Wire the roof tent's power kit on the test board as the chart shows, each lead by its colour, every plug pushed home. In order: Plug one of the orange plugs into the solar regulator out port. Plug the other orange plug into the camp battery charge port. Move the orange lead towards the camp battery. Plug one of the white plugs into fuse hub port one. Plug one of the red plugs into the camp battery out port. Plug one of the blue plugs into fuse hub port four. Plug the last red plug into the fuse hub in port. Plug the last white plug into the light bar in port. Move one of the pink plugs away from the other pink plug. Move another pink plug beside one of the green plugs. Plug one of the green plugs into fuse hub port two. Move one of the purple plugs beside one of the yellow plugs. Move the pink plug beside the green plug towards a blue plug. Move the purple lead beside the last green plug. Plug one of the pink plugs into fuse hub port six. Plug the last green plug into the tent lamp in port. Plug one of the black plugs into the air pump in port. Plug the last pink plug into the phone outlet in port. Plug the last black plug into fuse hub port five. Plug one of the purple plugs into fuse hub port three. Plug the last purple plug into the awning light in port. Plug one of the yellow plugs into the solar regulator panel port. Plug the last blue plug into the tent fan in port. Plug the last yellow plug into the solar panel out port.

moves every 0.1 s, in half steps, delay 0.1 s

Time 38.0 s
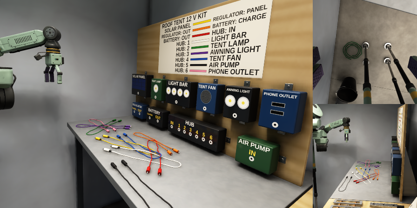C509 R369520502500600500575500434120e289492478

hold
B504498495
B514491484
B528482469
B540474456
B547469448
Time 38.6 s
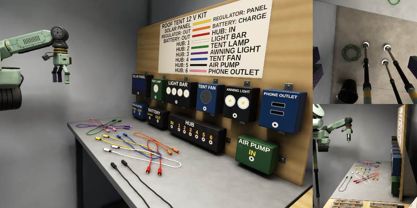C509 R389520501500600500570500428120e307492483

B548468445
B543471450
B533478462
B520487477
hold
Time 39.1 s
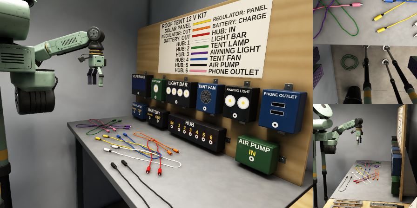C509 R429520494499600500558500419120e342492488

hold
hold
hold
hold
hold
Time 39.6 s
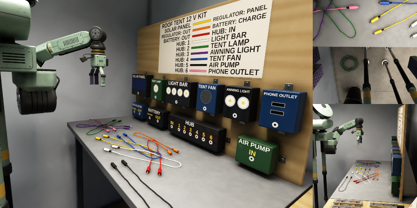C509 R429520493500600500558500418120e345492488

hold
hold
R501500498
R506502492498498499500
R511502486494494495500
R515504481492490494500
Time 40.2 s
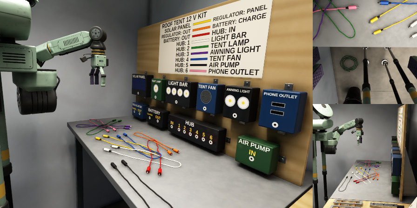C509 R430520493500600500558499419120e346492489

R517504474489488493500
R523504466487486491500
R527502458483484491500
R532502453481480491500e502498501
R534502446476476490500e502498499
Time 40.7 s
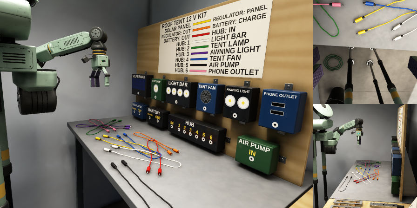C509 R436521484509599488568486428120e347493489

R536498439472474492500e502500501
R536494433468472491500e503504503
R538488426462468492500
R537484422459464496500
R539478415454460499500
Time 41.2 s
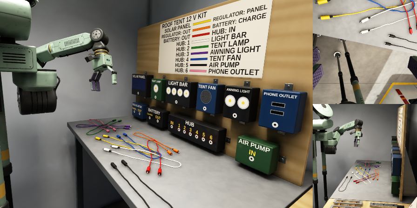C509 R445520467521592466582465454120e347492490

R540472411449458505500
R538464411444458508500e507508508
R538456411438454514500e507510510
R537448414433454520500e507510510
R536440416429454527500e507508508
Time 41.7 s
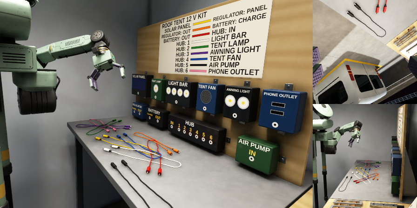C509 R455511445533571438593463507120e349493491

R535436421424454533500e507510508
R536432431422454540500e504510507
R537428441418456547500e505510509
R538428451415458552500e507510508
R539426461409460560500e505510509
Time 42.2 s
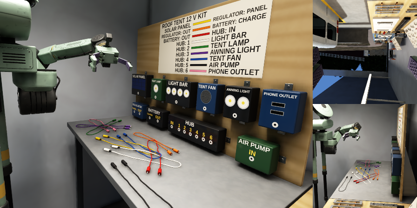C509 R464496428543539419586510550120e351493492

R541432475409464565500e505510509
R544440487406466570500e507512510
R547448496403468575500e507512510
R548460507402472577500e507508508
R549474517399474580500e507510508
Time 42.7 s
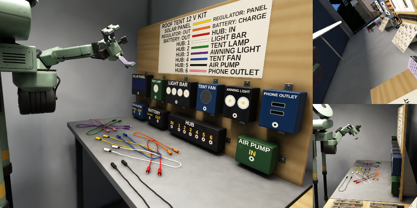C509 R475480421559502419539587531120e353494494

R553488524397474583500e509510510
R553502524396476585500e514506511
R554514519398474585500
R549528510409474581500
R539540497422474575500
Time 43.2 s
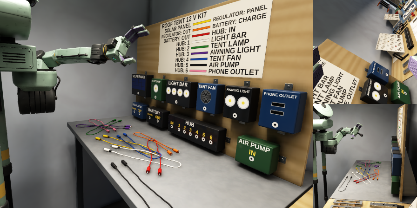C509 R488477426580489441471579446120e356494496

R526550484438476571500e539490513
R516564476448476570500e546488513
R508576477457476573500e552480512
R503578480463474572500e560480513
R498574486469474570500e569484513
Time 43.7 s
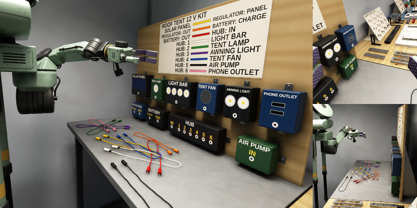C509 R495493422589523461459505409120e370490500

R493570490474474568500e577488513
R485564492482478566500e579490512
R476560490486478565500e580490510
R466554489489480562500e578490502
R456546486494482558500e573492501
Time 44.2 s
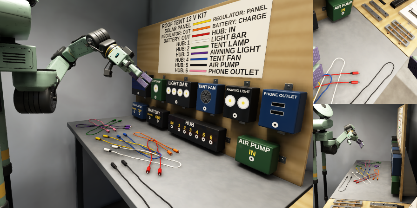C509 R491510419570565470488469406120e389488503

R450538488500484556500e572490497
R447532491503484553500e569490494
R449524498506484548500e563492494
R456518507508484541500e558496493
R469512515509482537500e554498492
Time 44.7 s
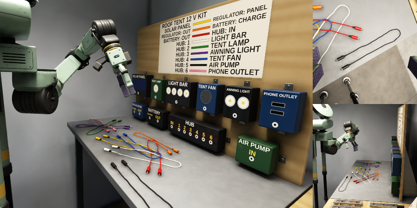C509 R479518417541588478515469406120e402486502

R483510526512480532500e550500491
R493508533514478525500e546504493
R500508535515476521500e542506494
R508506535515476514500e538506493
R513506536514476512500e532506495
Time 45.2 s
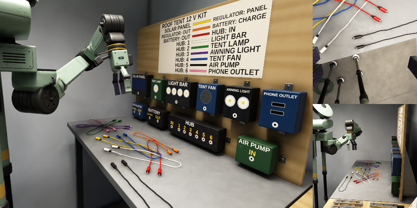C509 R474521424519598492538485409120e414487500

R512506534513478509500e525504494
R510504528511482507500e522504496
R509502522510486505500e518504497
R507502517507488504500e513502496
R505502509e508500498
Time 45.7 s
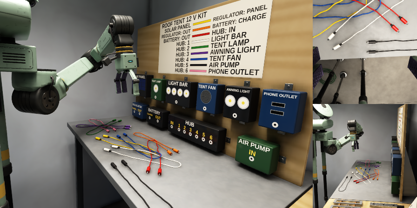C509 R477522432510599505556499417120e422489499

R501500504502498499500e502500499
hold
hold
hold
R509510503500508500460
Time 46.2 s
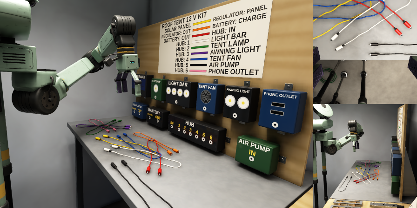C509 R477522433510599507557500418120e422489499

R521524508500518500460
R536542514500534500460
R543552518500548500460e513544515
R546556522500558500460e504536513
R546554522500564500460e502538514
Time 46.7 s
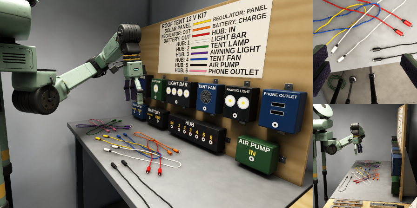C509 R484530436511599504537500407099e425497501

R546552520499566498464e501532510
R545550518499566498500e506532507
R542548521501566498500e511542507
R541548519500566500500e519554507
R541548519500566500500e520554504
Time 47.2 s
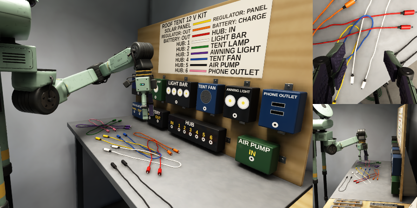C509 R496544441511599497474500403054e428509504

R541548517499566498500
R541550519501564498500
R544552520501564498500
R547556519500564500500e525540493
R548556521500562500500
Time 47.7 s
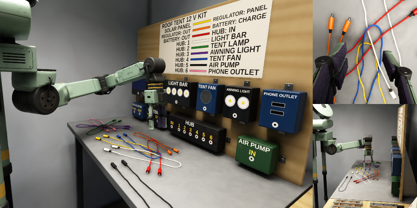C509 R508558446508599491425500434054e434522504

R546552520502554499500
R539546518501544498500
R529534512499526498500
R522526510499512498500
R512512505
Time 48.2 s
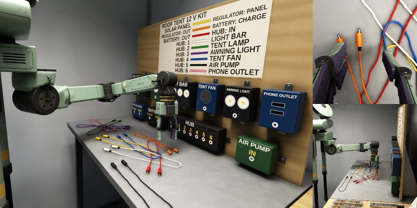C509 R517569450503599488406499466054e439529501

hold
hold
hold
hold
R500510500500500500470
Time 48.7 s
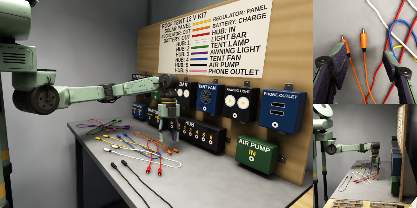C509 R518570451504599488406500466054e439530501

R502524501500498500500
R502540501500496500500e498514501
R502548501500494500500
R502544499
R500538500500498500500
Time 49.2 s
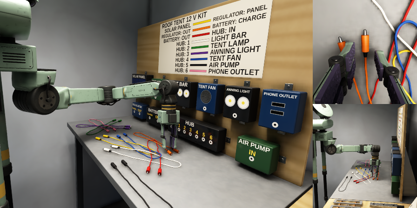C509 R519579451504599489407500464025e439532501

R500524500
R500516500
hold
hold
hold
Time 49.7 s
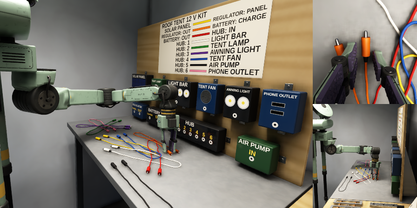C509 R519582451505599489407501463023e438536501

R498504499500500500476
R498502499
hold
R500502500499500502500
hold
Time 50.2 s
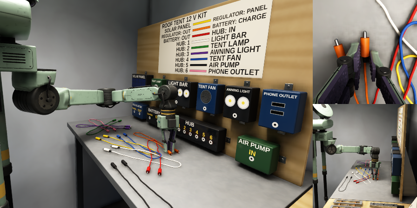C509 R519583451505599489407501463012e438536501

hold
hold
hold
R498482501
R498458501
